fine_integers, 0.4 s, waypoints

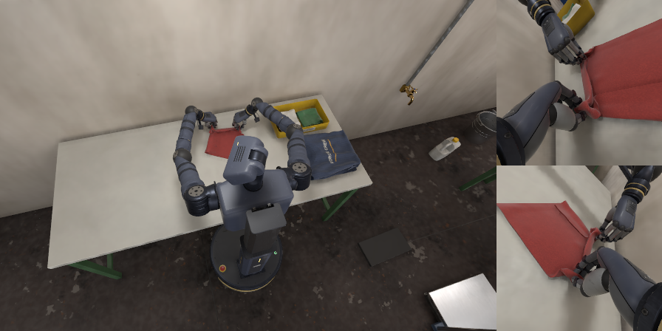R 645 -115 829, 0 0 -100, 10 99 0, 3, tips 18 41 122, 21 59 125, 4 60 124, -13 56 122, -28 57 109. L 690 66 837, 10 1 -99, -14 99 0, 1, tips 17 -41 123, 22 -60 126, 4 -56 124, -12 -53 121, -27 -55 109. Base. Camera -368 184 2170, 47 -18 -87, -28 -96 5
64481,-11465,82902,1630,31359,-68,275,1802,4144,12232,2145,5867,12478,358,5971,12434,-1258,5575,12208,-2786,5737,10924,68980,6607,83659,-2190,30300,94,132,1702,-4138,12255,2150,-5987,12569,399,-5552,12371,-1237,-5268,12149,-2749,-5469,10912,0,0,0

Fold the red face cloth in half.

64421,-12296,82776,1159,31399,-7,2178,1529,2937,12477,2082,6415,12514,405,6349,12511,-1259,6431,12206,-2790,6594,10926,68983,6623,83660,-2177,30299,99,0,1681,-5190,11828,2075,-4881,12194,410,-5505,12348,-1237,-5327,12149,-2746,-5464,10913,9,2,1
